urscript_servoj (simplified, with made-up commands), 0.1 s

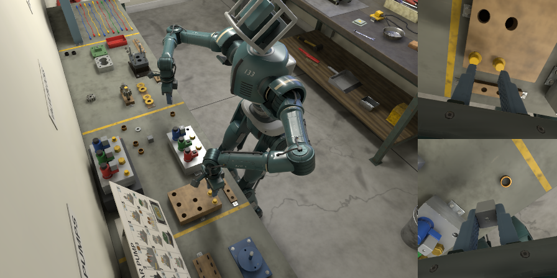R joints 80 56 -79 120 -94 95 -88, 388 -215 156, 0 0 -100, -47 -88 0, 25. L joints 104 65 -119 110 91 -73 44, 418 319 101, -1 0 -100, 1 -100 0, 33. Torso joints 443. Base. Camera 726 898 1160, -30 -59 -75, -90 44 1
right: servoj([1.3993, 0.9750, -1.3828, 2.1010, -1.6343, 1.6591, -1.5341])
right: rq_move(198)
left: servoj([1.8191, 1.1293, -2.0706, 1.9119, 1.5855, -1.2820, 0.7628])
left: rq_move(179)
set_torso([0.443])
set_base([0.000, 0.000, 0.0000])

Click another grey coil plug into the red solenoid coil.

right: servoj([1.4177, 0.7867, -1.3850, 2.0662, -1.6328, 1.6916, -1.4527])
right: rq_move(254)
left: servoj([1.7798, 1.1594, -2.0837, 1.8779, 1.5582, -1.2494, 0.7074])
